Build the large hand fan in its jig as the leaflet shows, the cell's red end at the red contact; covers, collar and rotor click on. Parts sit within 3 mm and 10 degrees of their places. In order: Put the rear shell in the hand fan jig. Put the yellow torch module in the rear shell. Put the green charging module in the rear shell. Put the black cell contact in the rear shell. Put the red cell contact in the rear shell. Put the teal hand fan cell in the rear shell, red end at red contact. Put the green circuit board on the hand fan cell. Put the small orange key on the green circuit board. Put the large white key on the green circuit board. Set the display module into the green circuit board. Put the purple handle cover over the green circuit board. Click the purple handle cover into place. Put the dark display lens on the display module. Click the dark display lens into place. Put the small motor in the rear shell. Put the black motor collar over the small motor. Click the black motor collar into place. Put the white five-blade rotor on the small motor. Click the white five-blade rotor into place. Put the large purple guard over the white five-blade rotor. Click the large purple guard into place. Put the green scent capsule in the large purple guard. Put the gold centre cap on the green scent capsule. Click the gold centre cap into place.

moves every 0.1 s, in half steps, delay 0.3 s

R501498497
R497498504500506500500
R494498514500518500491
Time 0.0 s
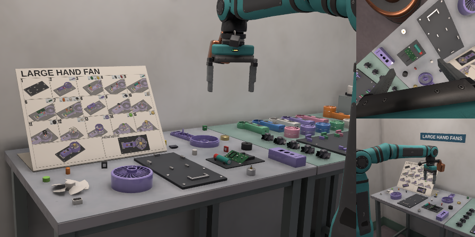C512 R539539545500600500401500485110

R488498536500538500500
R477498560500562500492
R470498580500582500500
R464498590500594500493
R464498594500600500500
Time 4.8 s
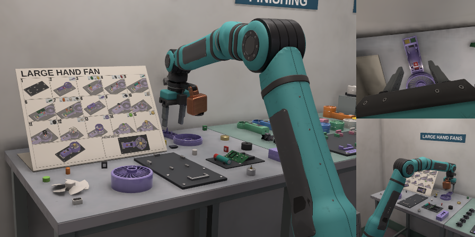C512 R497582621492599510577500564065

hold
hold
hold
hold
R502502499500500500492
R502512499500500500487
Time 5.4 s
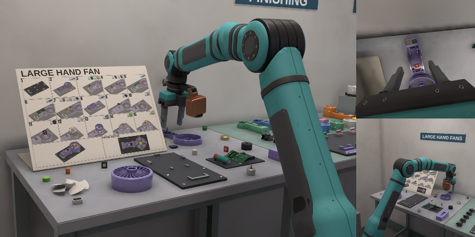C512 R497583621491599510577500564065

R502530499
R502542499
R502542499
R504532498
R502516499
hold
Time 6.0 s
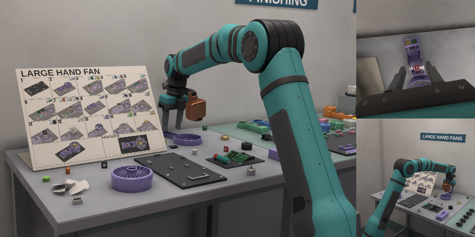C512 R497588621491599510577500564052

R502500499
R504498498500500500487
hold
hold
hold
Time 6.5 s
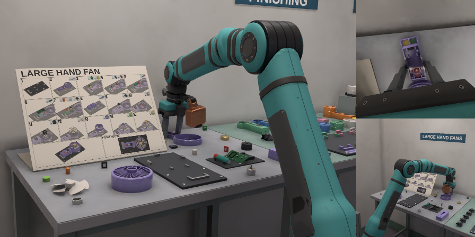C512 R497592621491599510577500564051

hold
hold
R504482495500496500500
R513466491500488500500
R533452480501470502500
R553450467501448502500
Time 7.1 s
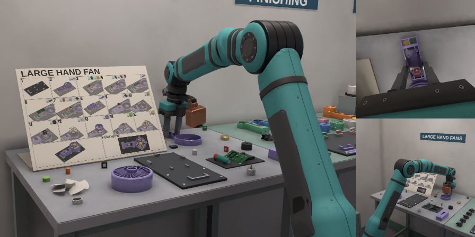C512 R497592621491599510577500564040

R568462450500426500500
R574478435500412500500
R571492426500404500500
R568496419500402500500
R557496411500400500500
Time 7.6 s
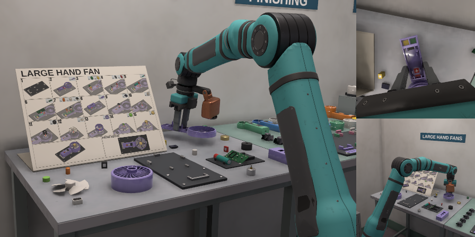C512 R507584614487599506545500589040

R549496406502400499500
R539498400502400499500
R531496393499400498500
R520496385499400498500
R511496381499400498500
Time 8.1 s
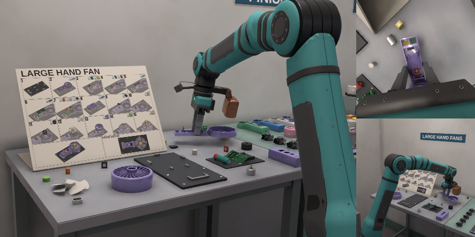C512 R519583597486599498480500598040

R503496374500400500500
R494498370500400500500
R484498364500400500500
R474498358500400500500
R464496352500400500500
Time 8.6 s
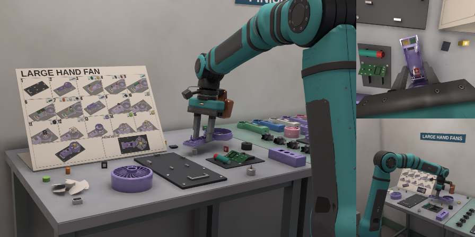C512 R522583572492599489418500558040

R456496346500402500500
R450496347500406500500
R448498356498414501500
R455506386498432501500
R466512419498454501500
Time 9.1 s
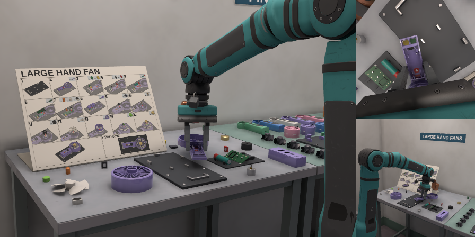C512 R514583537503599488402500479040

R481514456498476501500
R490510481
R497506495
hold
hold
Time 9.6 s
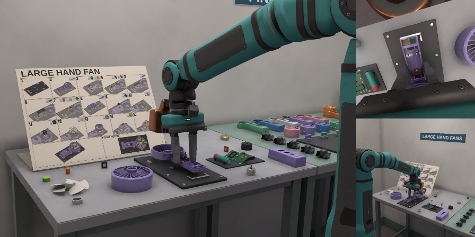C512 R507586521507599488415500447040

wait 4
R502498499
R500500500
R500502500
R500504500
R502508499
R502510499
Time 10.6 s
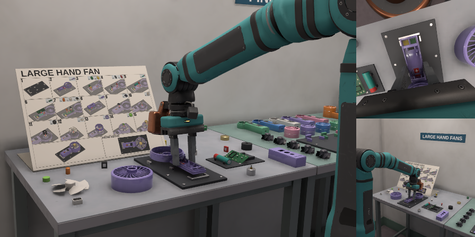C512 R506587521507599488415500448040

R502510499
R501510497
hold
hold
hold
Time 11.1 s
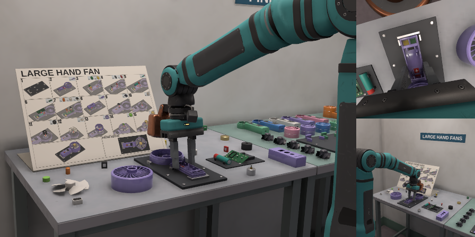C512 R506589521507599488415500448040

hold
R502498499500500500511
hold
hold
hold
R502490499
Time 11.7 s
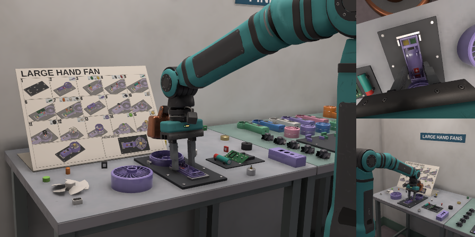C512 R506590521507599488415500448051

R502474499
R504458503500502500500
R508448511500506500500
R516454539497516499497
R526470574494530497500
R532486615488546495500
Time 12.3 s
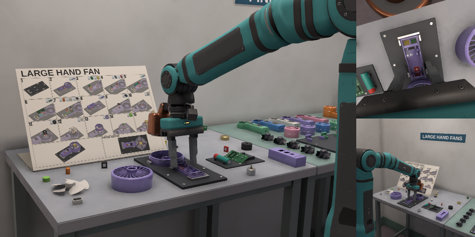C512 R507585521507599488414500448051

R533494643483562493500
R526496654479572495495
R512496654478574496500
R496496645479576500497
R478496637480576501500
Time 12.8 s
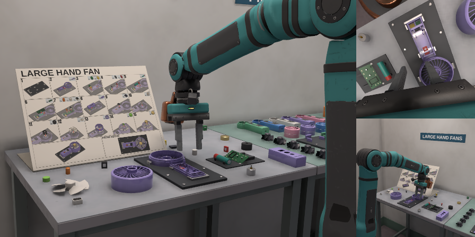C512 R512580542505598478403499476043

R460496625480576504500
R442496617480574506500
R430498606481572508500
R418498592483568511500
R422504571488558511497
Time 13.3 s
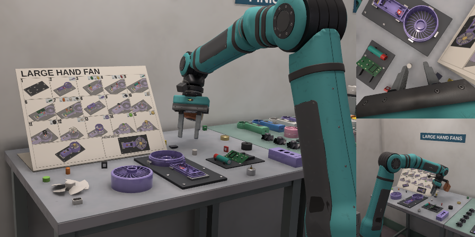C512 R508580573487593465406500533040

R438512549491544509500
R460518528495528507500
R480516513
hold
R499502498
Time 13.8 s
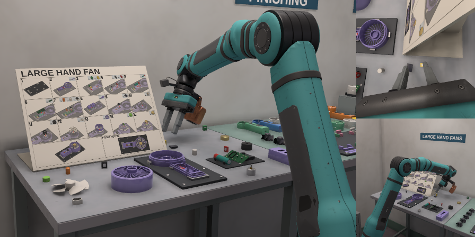C512 R492582590466587465429500570037

hold
hold
hold
hold
hold
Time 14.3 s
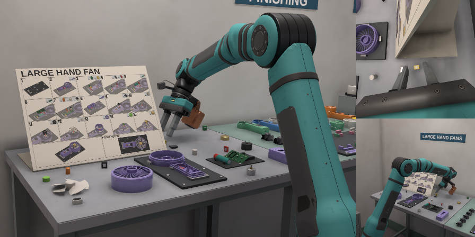C512 R491584591464587466431500573037

hold
R503504501500508500493
R503510501500514500488
R504518500500514500500
R504520498500510500500
R502520499500506500500
R502514499
R502508499
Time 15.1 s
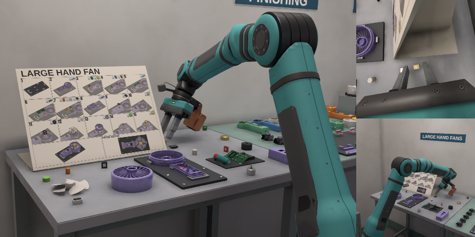C512 R491586591461587468436500577026

hold
R502500499
R501498497502500499483
hold
hold
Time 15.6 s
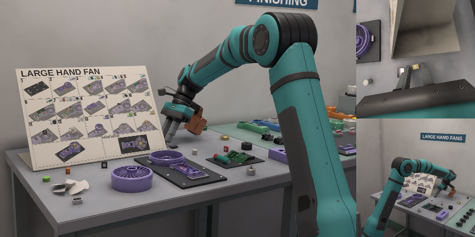C512 R491589591461587469438500578025

hold
R502498499
R502498499500500500494
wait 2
R509482491500498500500
R518464479500492500500
R542442448500478500500
R566430415500464500500
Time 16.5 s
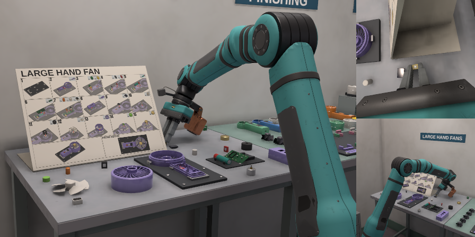C512 R491589591461587469438500578014

R587442379500448500500
R596460358500436500500
R592484346500430500500
R585494346499428498500
R570498347499426498500
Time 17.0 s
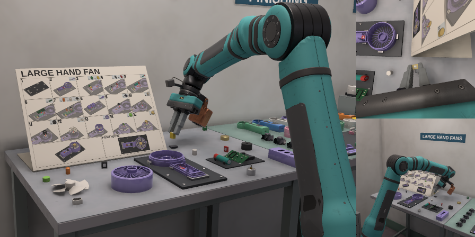C512 R503578576469587462422499562014

R557498352499426498500
R541498356499426498500
R528498361499428498500
R512498365499428498500
R497498372500428500500
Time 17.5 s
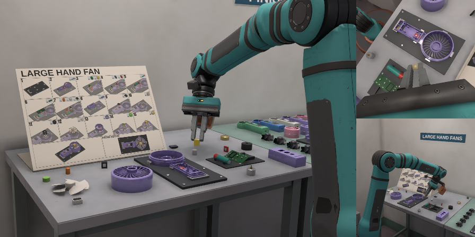C512 R518577543493587452401500513014

R486504385500434500500
R479510402500442500500
R480522429498458501500
R485528456498474501500
R491526480
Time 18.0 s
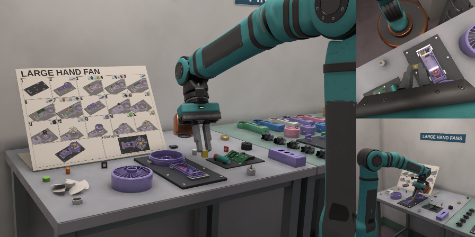C512 R519578516519587455408500462014

R498516492
R500508496
R501502497
hold
hold
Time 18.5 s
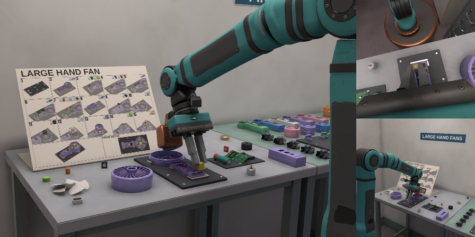C512 R517583509526587458415500448014

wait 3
R502498499
R502500499
R502502499
R502504499
R502508499
R502508499
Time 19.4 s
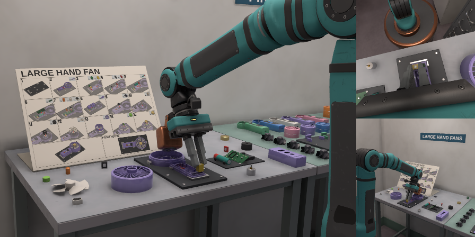C512 R517584508526587458415500448014

R502506499
hold
hold
hold
R502502499
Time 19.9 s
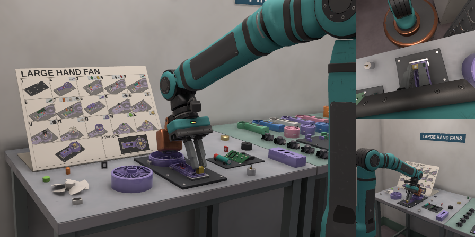C512 R517585509526587458415500448014

R502506499
hold
R502508499501498502510
R502508499501498502507
hold
R501500497
R501492497
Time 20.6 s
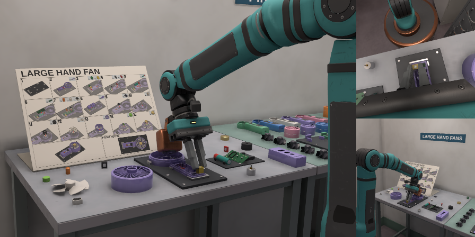C512 R517586509526587458415500448023

R502478499
R502464504503502501500
R503458523503510501500
R505462552505520504503
R507476594507532505500
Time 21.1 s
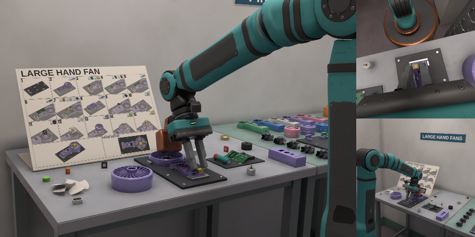C512 R516585509526587458415500447021

R510488629511544508500
R511496653515552508500
R513500665517556507504
R514500670517556507500
R514500670518556504500
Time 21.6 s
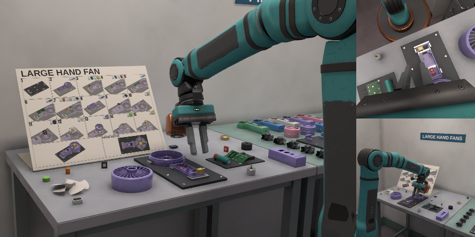C512 R517579529512590459405499470024

R515500671518556504500
R515500671519556501503
R515500673521558500500
R515500673520558499500
R517498672520558499500
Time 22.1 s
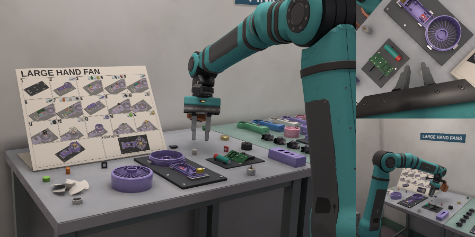C512 R520579563495595468400497507031

R517498672519556497503
R517498672520556494500
R518498674519556492500
R520500673518558491500
R522500672518558491500
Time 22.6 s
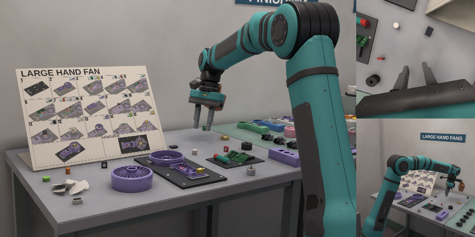C512 R523580604486598487414494551034

R520502664515556490500
R518504652515552490500
R514516620510540490500
R509526586508528494500
R506524545504516495500
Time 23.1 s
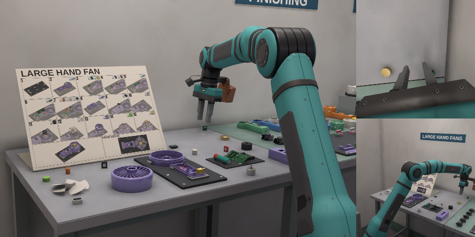C512 R528580640491600503442492581034

R503516519
hold
R499502498
hold
hold
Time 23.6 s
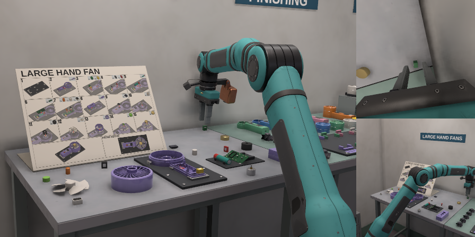C512 R529585651495600507453491588034

hold
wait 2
R502502499501512502492
R503508501499522503487
R503516501499524503500
R501520502499520503500
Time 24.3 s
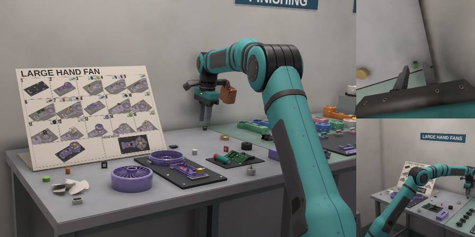C512 R529585651495600507453491588032

R500518500
R502512499
R501506497
R501502497
R501500497
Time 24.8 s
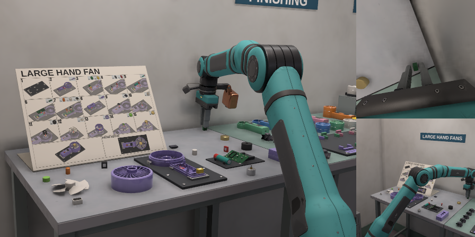C512 R529589652495600508466491594021

hold
R502498499500500500479
hold
hold
hold
